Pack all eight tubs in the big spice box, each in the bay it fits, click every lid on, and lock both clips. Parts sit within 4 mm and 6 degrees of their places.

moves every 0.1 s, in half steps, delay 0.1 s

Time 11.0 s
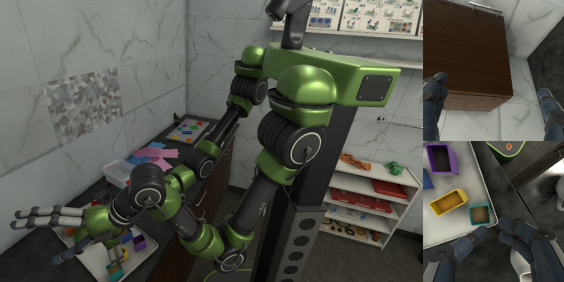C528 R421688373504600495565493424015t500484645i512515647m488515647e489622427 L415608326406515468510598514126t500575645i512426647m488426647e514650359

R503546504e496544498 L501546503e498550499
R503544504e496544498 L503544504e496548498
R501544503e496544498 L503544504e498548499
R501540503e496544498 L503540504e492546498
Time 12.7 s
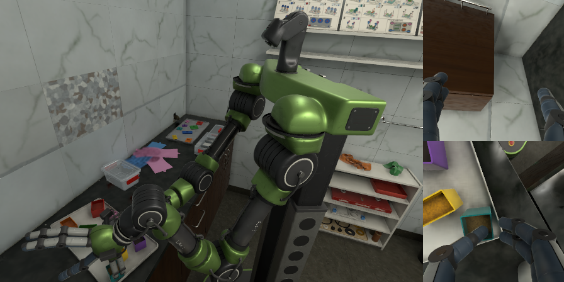C528 R420704374504600495564493424015t500484645i512515647m488515647e488638427 L414621326407515468510598514126t500575645i512426647m488426647e512666358

R501522503
R502512501
hold
hold
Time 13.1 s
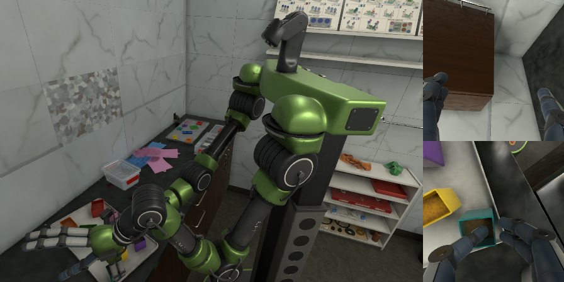C528 R420708374504600495564493424015t500484645i512515647m488515647e488636426 L414621326407515468510598514126t500575645i512426647m488426647e512666358

Rt500504500i500496500m500496500
Rt500505500i500495500m500495500
Rt500505500i500495500m500495500
Rt500505500i500495500m500495500
Rt500505500i500495500m500495500
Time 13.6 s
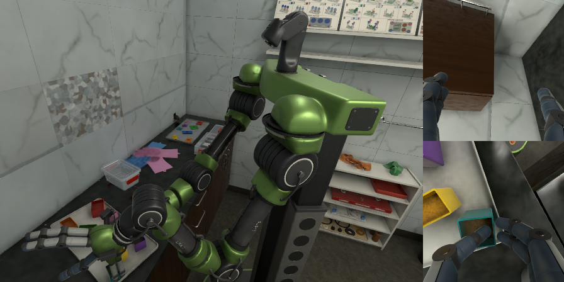C528 R420708374504600495565493424006t500488645i512511647m488511647e487636426 L414621326407515468510598514126t500575645i512426647m488426647e512666358

Rt500505500i500495500m500495500
Rt500503500i500497500m500497500
Rt500510495i500492496m500492496
Rt500520487i500484491m500484491
Rt500527481i500478487m500478487
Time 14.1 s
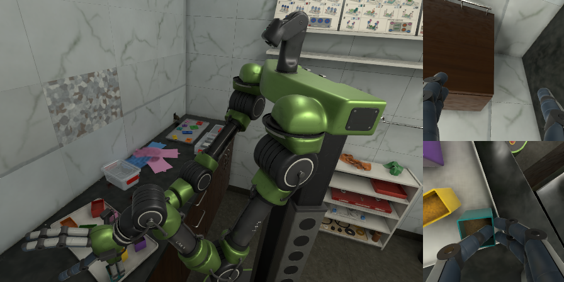C528 R420708374504600495565493424000t500492646i512508647m488508647e488636426 L414621326407515468510598514126t500575645i512426647m488426647e512666358

Rt500526483
hold
hold
R503486504
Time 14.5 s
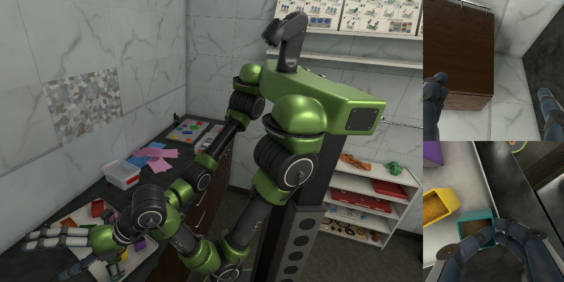C528 R420708374504600495565493424000t500494644i512506646m488507646e487636426 L414621326407515468510598514126t500575645i512426647m488426647e512666358

R503470504
R503444506
R502422513
R506414540501504498500
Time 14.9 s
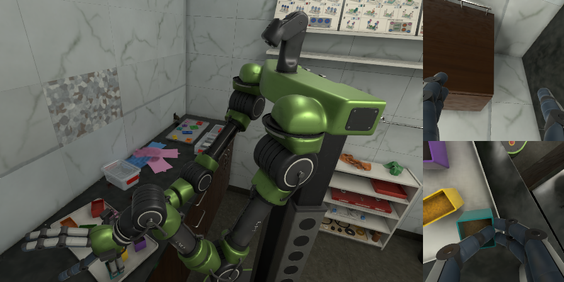C528 R420702374504600495565493424000t500494644i512506646m488507646e488638427 L414621326407515468510598514126t500575645i512426647m488426647e512666358

R508418573501506498500
R508434611501510498500
R505452642500514500500
R502470660500516500500
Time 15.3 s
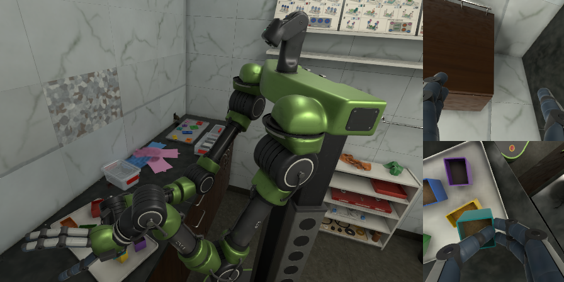C528 R421689387504600494561493421000t500494644i512506646m488507646e491645434 L414621326406515468510598514126t500575645i512426647m488426647e512666358

R499484666500516500500
R498494667501514498500
R498498667503514499500
R501500666503516499500
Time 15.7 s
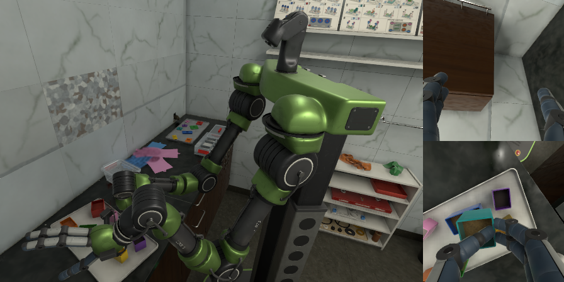C528 R420686415504600493554492416000t500494644i512506646m488506646e495656449 L414621326406515468510598514126t500575645i512426647m488426647e512666358

R501498666502516501500
R503498666501516498500
R506498665501516498500
R510500665501516498500
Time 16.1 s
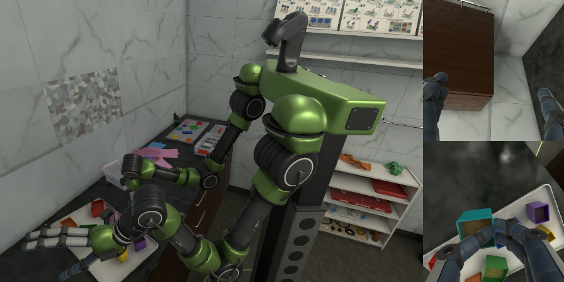C528 R419686440503600493547492412000t500494644i512506646m488506646e499662462 L414621326406515468510598514126t500575645i512426647m488426647e512666358

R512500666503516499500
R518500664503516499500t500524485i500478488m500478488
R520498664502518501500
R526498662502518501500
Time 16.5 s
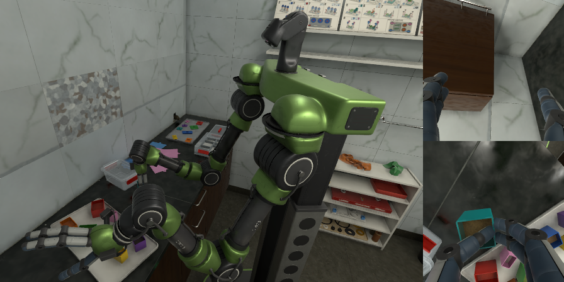C528 R421686472504600493537492407000t500494644i512506646m488506646e502665472 L414621326406515468510598514126t500575645i512426647m488426647e512666358

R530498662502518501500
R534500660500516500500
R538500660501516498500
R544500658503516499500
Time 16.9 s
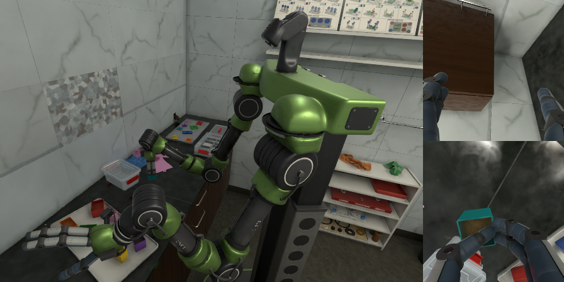C528 R426686500503600492527491404000t500500641i512502644m488502644e506667481 L414621326406515468510598514126t500575645i512426647m488426647e512666358

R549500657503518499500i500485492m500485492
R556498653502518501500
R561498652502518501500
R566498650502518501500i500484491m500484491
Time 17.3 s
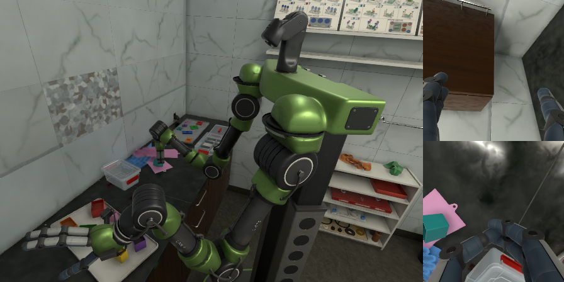C528 R434686527502600492517491402000t500501640i512501644m488501644e509667489 L414621327406515468510598514126t500575645i512426647m488426647e512666358

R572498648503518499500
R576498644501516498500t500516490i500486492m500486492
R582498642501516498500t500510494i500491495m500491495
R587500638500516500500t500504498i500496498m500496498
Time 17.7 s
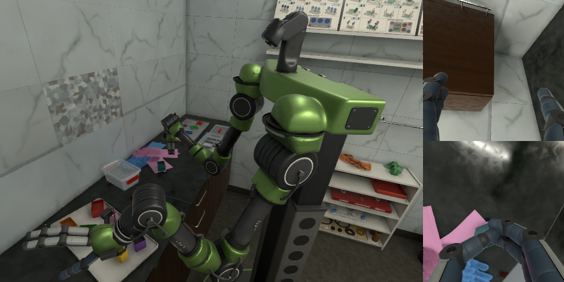C528 R446686553502600491507491401000t500501640i512501644m488501644e511667497 L414621327406514468510598514126t500575645i512426647m488426647e512666358

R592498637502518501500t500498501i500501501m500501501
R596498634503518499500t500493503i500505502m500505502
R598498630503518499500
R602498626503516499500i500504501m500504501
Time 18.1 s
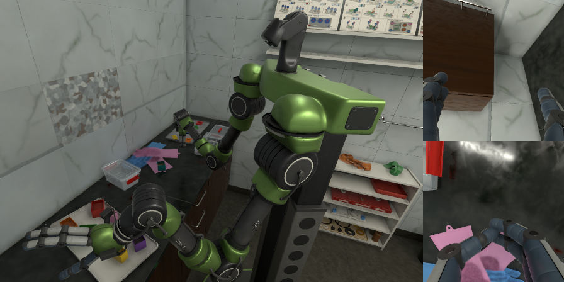C528 R461686577501600491496491400000t500497642i512504645m488504645e513666505 L414621327406514468510598514126t500575645i512426647m488426647e512666358

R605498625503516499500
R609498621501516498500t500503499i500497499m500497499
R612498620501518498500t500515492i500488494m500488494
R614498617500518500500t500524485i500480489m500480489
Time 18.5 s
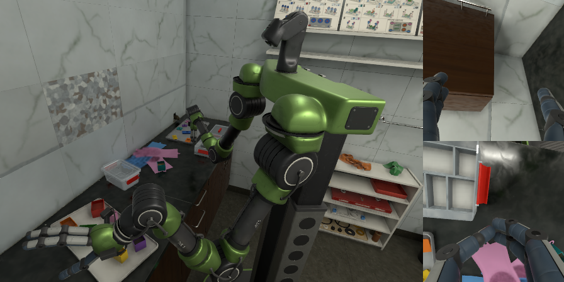C528 R479686599501600491486491401000t500495643i512506646m488506646e516663516 L414621327406514468510598514126t500575645i512426647m488426647e512666358

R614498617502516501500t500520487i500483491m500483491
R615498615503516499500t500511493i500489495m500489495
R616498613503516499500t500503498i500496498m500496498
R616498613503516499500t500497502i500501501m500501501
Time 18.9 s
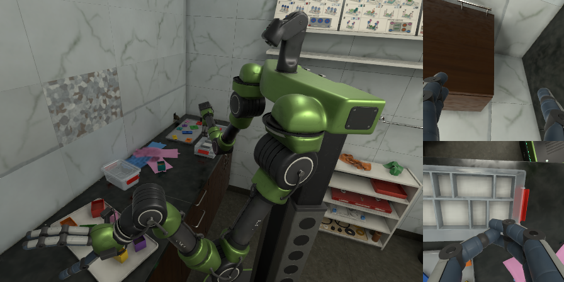C528 R498687619499600491476491403000t500501640i512502644m488502644e521657528 L414621327406514468510598514126t500575645i512426647m488426647e512666358

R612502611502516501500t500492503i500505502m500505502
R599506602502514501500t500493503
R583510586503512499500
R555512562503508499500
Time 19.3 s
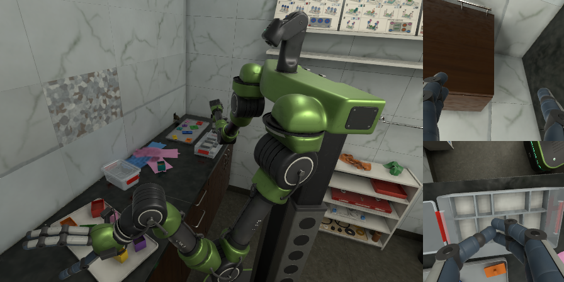C528 R516688639498600491468491406000t500494643i512506646m488506646e526648542 L414621327406514468510598514126t500575645i512426647m488426647e512666358

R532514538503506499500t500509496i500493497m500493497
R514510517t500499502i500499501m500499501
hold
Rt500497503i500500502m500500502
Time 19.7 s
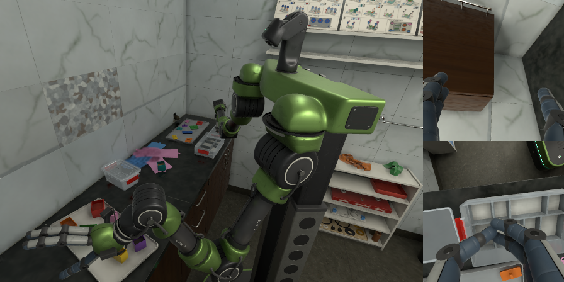C528 R522690645498600491465491407000t500494643i512505646m488505646e529642549 L414621327406514468510598514126t500575645i512426647m488426647e512666358

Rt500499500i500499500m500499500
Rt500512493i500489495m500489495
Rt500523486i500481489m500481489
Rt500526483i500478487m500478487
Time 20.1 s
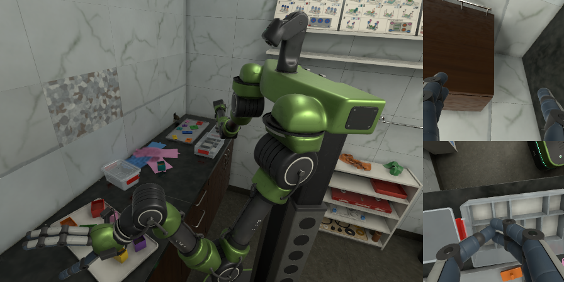C528 R522690646499600492465492407000t500495643i512503646m488503646e529642549 L414621327407514468510598514126t500575645i512426647m488426647e512666358

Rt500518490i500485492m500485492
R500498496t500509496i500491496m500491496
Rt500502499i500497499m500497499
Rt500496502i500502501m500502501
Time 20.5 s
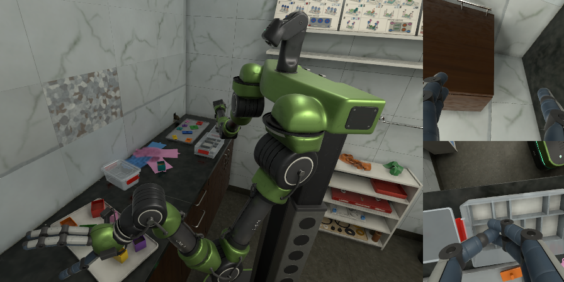C528 R522690645499600492465492407000t500499641i512501645m488501645e529643548 L414621327407515468510598514126t500575645i512426647m488426647e512666358

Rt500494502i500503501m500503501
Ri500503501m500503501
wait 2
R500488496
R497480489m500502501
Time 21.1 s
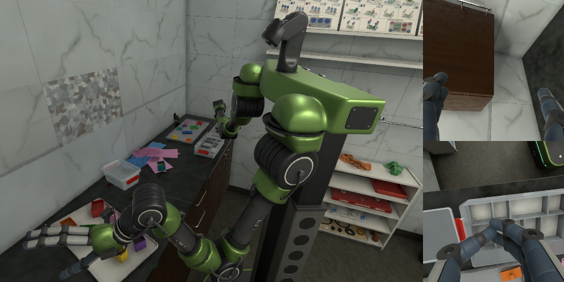C528 R522690645499600492465492407000t500496642i512503646m488503646e529643548 L414621327407515468510598514126t500575645i512426647m488426647e512666358

R479478472500494500500t500496501
R458482452500490500500
R431488426500484500500m500501500
R412492407500482500500
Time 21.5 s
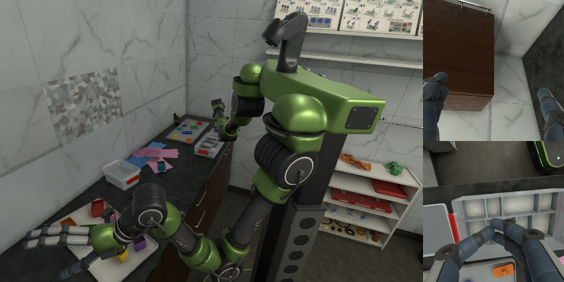C528 R517687640499600492468492406000t500493643i512504646m488504646e527645545 L415621327407514468510598514126t500575645i512426647m488426647e512666358

R399494393500478500500t500499501i500502500m500501500
R393496387499476502500t500497502i500505501m500505501
R390498383497476501500t500495502i500507501m500507501
R390498383497476501500t500495501i500507500m500507500
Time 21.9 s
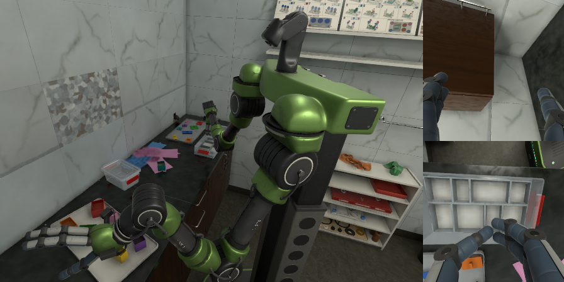C528 R499686622500600493481493402000t500491644i512507647m488507647e522655533 L414621327407515468510598514126t500575645i512426647m488426647e512666358

R390498383497476501500i500504500
R390498383499476502500i500503500
R390498383499476502500i500501500m500501500
R390498383499476502500i500501500m500501500
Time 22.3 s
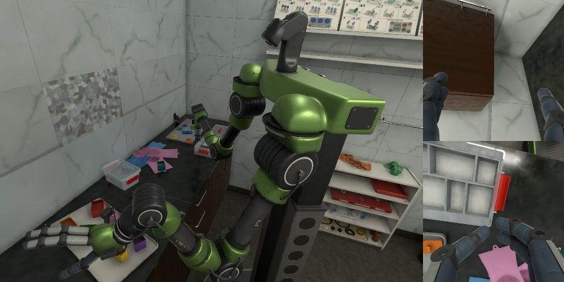C528 R480686602501600493495493400009t500486645i512512647m488512647e518661520 L414621327407515468510598514126t500575645i512426647m488426647e512666358

R390498383497476501500i500501500
R390498383499476502500t500499500i500502500m500502500
R390500383499476502500m500501500
R390500383499476502500t500498500m500502500
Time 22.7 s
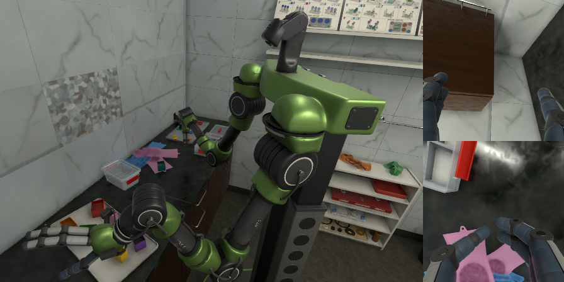C528 R461686582502600493509493401010t500486645i512513647m488513647e514664510 L414621327407515468510598514126t500575645i512426647m488426647e512666358

R390502383497476501500i500501500m500501500
R391508386497476501500i500501500m500502500
R394522390499476502500i500501500m500501500
R402538396499478502500
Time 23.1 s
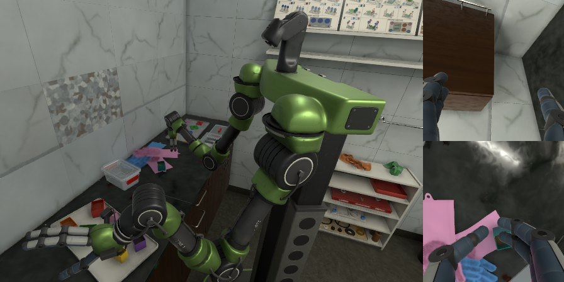C528 R442687562503600492524492403013t500484645i512514647m488515647e509665503 L414621327407515468510598514126t500575645i512426647m488426647e512666358

R424556418499482502500
R447566442499488502500
R474562468
R490546485
